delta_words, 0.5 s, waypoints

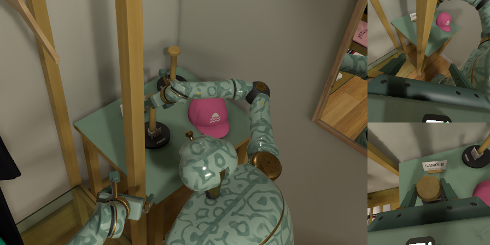R -63 1141 1223, -49 70 52, 73 0 68, 56. L -96 997 681, 15 61 78, 98 1 -20, 110. Base. Camera 1349, 4 72 70, 100 -5 0

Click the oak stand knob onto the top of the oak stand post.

R right 1 up 2 tipaway 0 close 10 L left 1 away 2 tipaway 0 B500500500
